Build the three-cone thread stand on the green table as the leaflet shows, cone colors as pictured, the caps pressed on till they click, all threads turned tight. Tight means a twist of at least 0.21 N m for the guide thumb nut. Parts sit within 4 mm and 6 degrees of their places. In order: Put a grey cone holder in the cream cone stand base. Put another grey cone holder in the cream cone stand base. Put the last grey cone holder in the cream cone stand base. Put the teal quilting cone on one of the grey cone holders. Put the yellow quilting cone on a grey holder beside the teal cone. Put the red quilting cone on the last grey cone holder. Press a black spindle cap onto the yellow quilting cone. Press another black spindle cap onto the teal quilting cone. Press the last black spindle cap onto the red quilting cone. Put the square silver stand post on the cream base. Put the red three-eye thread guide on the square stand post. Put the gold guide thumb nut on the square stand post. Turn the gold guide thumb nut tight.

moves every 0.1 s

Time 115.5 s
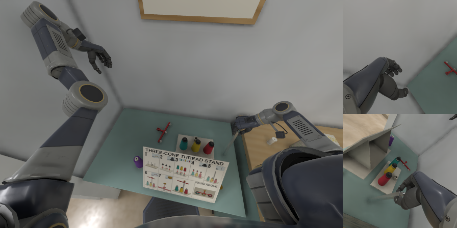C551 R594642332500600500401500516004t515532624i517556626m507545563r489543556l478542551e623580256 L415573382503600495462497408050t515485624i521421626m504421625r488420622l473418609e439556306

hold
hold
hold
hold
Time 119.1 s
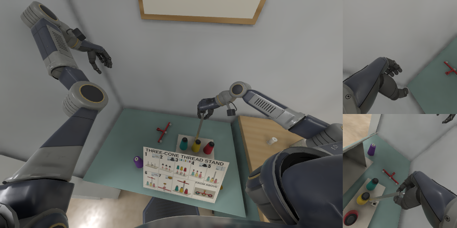C551 R544626348500600500403500522004t516532624i516556626m507545563r489543556l478542551e618572284 L415573382503600495462497408050t515485624i521421626m504421625r488420622l473418609e439557306

R500499498501500500500
R500499497502500500500
R500499497503499500500
R501499496505498499500
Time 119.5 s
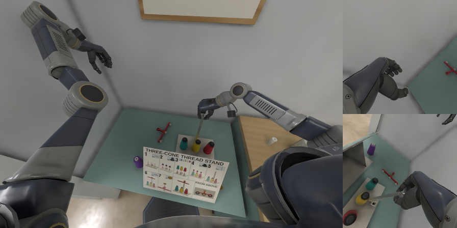C551 R544626347500600503402499522004t516532624i516556626m507545563r489543556l478542551e619573283 L415573382503600495462497408050t515485624i521421626m504421625r488420622l473418609e439557306

R501499495506497499500
R501499495506497499500
R501499496506498499500
R501499496505498499500
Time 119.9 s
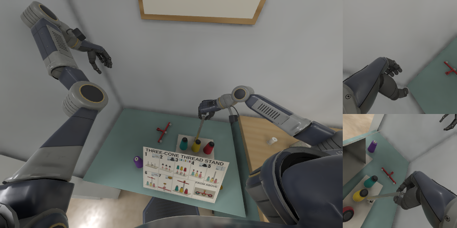C551 R545626346501599512402499518004t516532624i516556626m507545563r489543556l478542551e620574279 L415573382503600495462497408050t515485624i521421626m504421625r488420622l473418609e439557306

R501499497504499500500
R500499498502499500500
hold
R499499498501500500500
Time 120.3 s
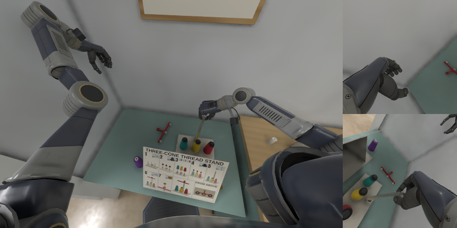C551 R546626346501599516401499516004t516532624i516556626m507545563r489543556l478542551e621574277 L415573382503600495462497408050t515485624i521421626m504421625r488420622l473418609e439557306

Rt500512497
hold
hold
R500499499
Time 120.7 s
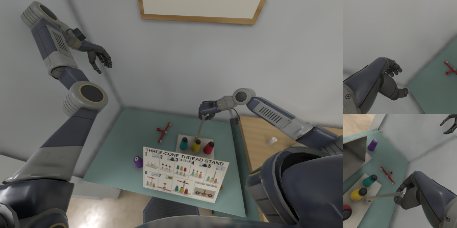C551 R545626346501599517401498516004t515532625i516556626m507545563r489543556l478542551e621575277 L415573382503600495462497408050t515485624i521421626m504421625r488420622l473418609e439557306

R500499500
R500499501
R500500502
R500500504e498497507
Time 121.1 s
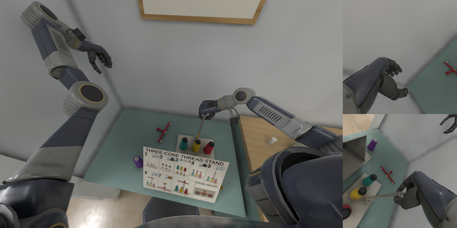C551 R546627347501599517401498516004t515532625i516556626m507545563r489543556l478542551e621575277 L415573382503600495462497408050t515485624i521421626m504421625r488420622l473418609e439557306

R500500505
R501501505
R501501504
R501500503
